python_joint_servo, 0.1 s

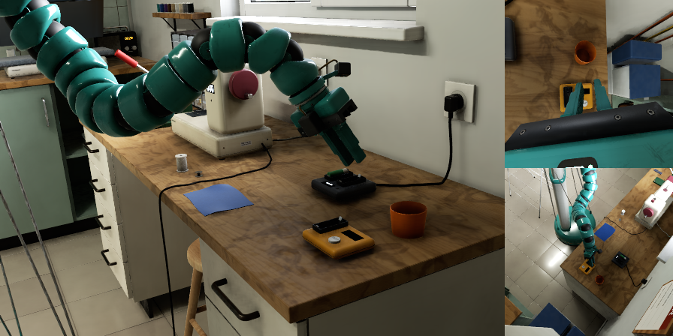R joints 70 14 29 21 53 -32 -47, 93 -851 164, 11 -52 -85, -52 -76 40, 20. Torso joints 680. Camera -862 -997 464, 90 32 -31, 31 -95 -7
arm.servo_j([1.219, 0.241, 0.505, 0.367, 0.922, -0.557, -0.821])
arm.gripper.move(0.020)
torso.move(0.680)

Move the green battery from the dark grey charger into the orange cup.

arm.servo_j([1.214, 0.215, 0.479, 0.390, 0.939, -0.529, -0.657])
